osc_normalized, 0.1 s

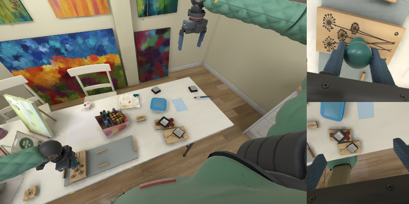R 672 -442 549, 0 0 -100, 0 -100 0, 110. L 459 339 90, 0 0 -100, 100 2 0, 39. Base. Camera 134 -28 832, 61 -23 -76, -35 -94 0

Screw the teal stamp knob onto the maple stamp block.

[0.000, 0.000, 0.000, 0.000, 0.000, 0.000, -1.00, 0.006, -0.003, -0.017, 0.000, 0.000, 0.000, 0.48, 0.000, 0.000, 0.000]
